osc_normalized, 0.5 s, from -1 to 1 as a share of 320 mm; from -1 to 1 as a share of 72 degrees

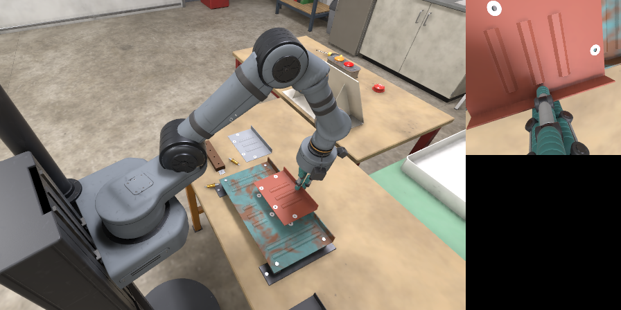R 544 -114 106, 3 14 -99, -32 94 12, 7. Base. Camera 29 -405 802, 44 55 -71, 78 -62 -1

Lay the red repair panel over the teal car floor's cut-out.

[-0.022, 0.012, -0.047, 0.002, 0.011, -0.007, 1.00, 0.000, 0.001, 0.000]
